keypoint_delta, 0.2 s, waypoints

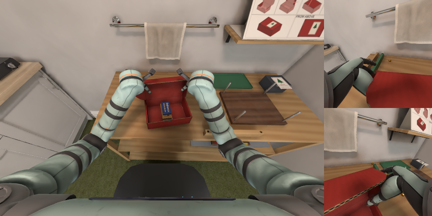R 126 391 414, -38 84 39, 74 2 68, 55, tips 8 8 107, 19 104 97, 3 48 104. L -93 393 420, 40 84 37, 70 -1 -71, 78, tips 3 17 99, 19 -98 99, 3 -49 104. Base. Head 0 50. Camera 584, 0 82 58, 100 0 0

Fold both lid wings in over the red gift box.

R499501501494500493506500504t498489498i500500500m501497500 L502500500495501504501500497t501500501i500500500m500499500 B500500500
